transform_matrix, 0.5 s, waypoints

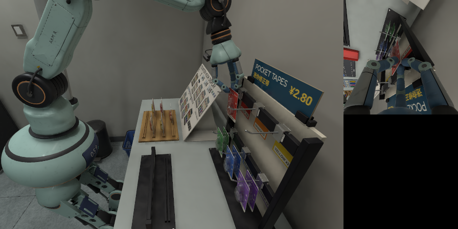R 625 -54 309, 28 -21 -94, 96 -3 29, 8, tips 0 -14 147, 7 7 146, -11 6 147. Base. Camera 400 -563 530, 3 85 -53, 100 -5 -2
matrix: 0.091 0.956 0.280 0.625 0.977 -0.031 -0.211 -0.054 -0.193 0.293 -0.936 0.309; gripper: 0.008; thumb: 0.000 -0.014 0.147; index: 0.007 0.007 0.146; middle: -0.011 0.006 0.147
base: 0.000 0.000 0.000

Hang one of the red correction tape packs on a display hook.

matrix: 0.090 0.957 0.275 0.621 0.977 -0.031 -0.212 -0.046 -0.194 0.288 -0.938 0.328; gripper: 0.011; thumb: 0.000 -0.015 0.147; index: 0.012 0.008 0.146
